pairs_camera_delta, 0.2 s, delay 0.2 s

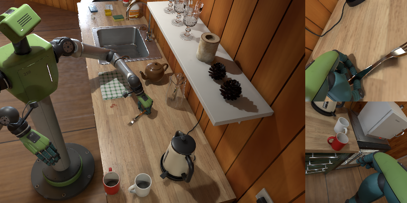R -447 214 1018, -9 68 73, 91 36 -23, 96, tips 15 -12 123, 21 106 124, 4 106 125, -13 107 122, -28 104 102. L -54 71 1548, -9 68 73, -80 -49 36, 4, tips 18 -33 106, 18 -59 108, 7 -44 69, -10 -40 61, -21 -39 56. Camera 1177, 9 -68 -73

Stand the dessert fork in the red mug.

R: position x=+0 y=+0 z=+0 | L: position x=+0 y=-5 z=-7 grip=-4 thumb thumb_x=+1 thumb_y=-2 thumb_z=-1 index index_x=+1 index_y=+5 index_z=-2 middle middle_x=+0 middle_y=+0 middle_z=-2 ring ring_x=+0 ring_y=+0 ring_z=-1 little little_x=+0 little_y=-1 little_z=-1
